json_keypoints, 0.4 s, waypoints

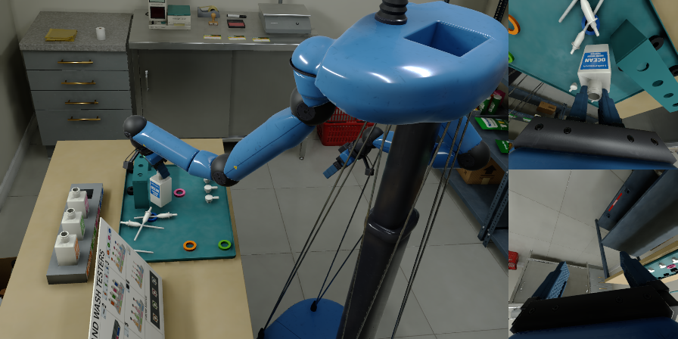R 211 -215 129, 52 0 -85, 0 100 0, 94. L 585 292 164, -5 -39 -92, 98 -17 2, 23. Base. Camera -500 1137 1160, 51 -63 -58, -74 -67 7
{"right": {"points": [148.3, -214.7, 231.1, 210.8, -272.1, 128.8, 211.0, -158.1, 128.5]}, "left": {"points": [591.2, 339.0, 274.1, 606.3, 288.7, 164.1, 564.2, 296.1, 163.2]}, "base": [0.0, 0.0, 0.000]}

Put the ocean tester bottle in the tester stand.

{"right": {"points": [148.3, -214.8, 231.1, 210.8, -272.1, 128.8, 211.0, -158.1, 128.5]}, "left": {"points": [564.8, 374.7, 304.1, 585.9, 344.8, 189.4, 566.3, 340.5, 188.7]}, "base": [0.1, 0.1, 0.000]}
